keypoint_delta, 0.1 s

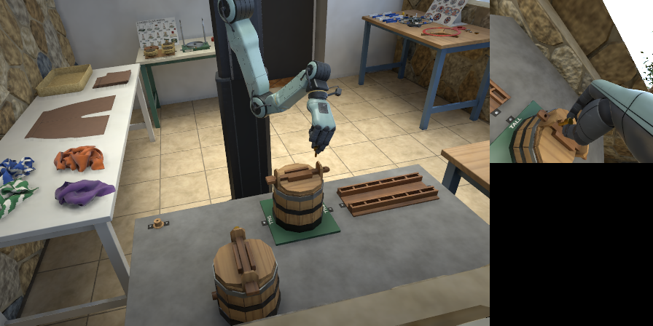R 205 642 1023, -27 96 -6, 20 0 -98, 4, tips 19 39 148, 21 71 150, 8 54 76, -13 51 68. Base. Camera 935, -4 56 83, 100 8 0

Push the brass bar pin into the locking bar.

R523519492503500496502500505t501512496i502487496m500500500r500500500
